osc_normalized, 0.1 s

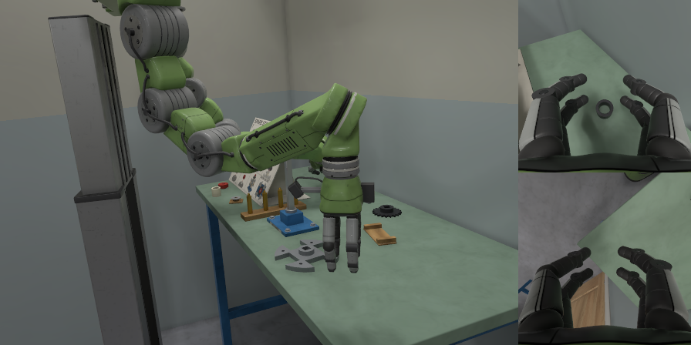R 382 -540 150, 0 0 -100, 41 91 0, 38, tips 18 -27 146, 18 27 147, -18 27 147, -18 -27 147. L 618 349 77, 35 79 -50, 91 -40 0, 52, tips 18 34 147, 18 -34 147, -18 -34 147, -18 34 147. Base. Camera 168 -1189 485, 12 96 -25, 99 -14 -8

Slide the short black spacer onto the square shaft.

[0.000, 0.000, 0.000, 0.000, 0.000, 0.000, 0.40, 0.000, 0.000, 0.000, 0.000, 0.000, 0.000, 0.000, 0.000, 0.000, 0.000, 0.000, 0.000, 0.003, 0.002, -0.061, 0.000, 0.000, 0.000, 0.18, 0.000, 0.000, 0.000, 0.000, 0.000, 0.000, 0.000, 0.000, 0.000, 0.000, 0.000, 0.000, 0.000, 0.000, 0.000]
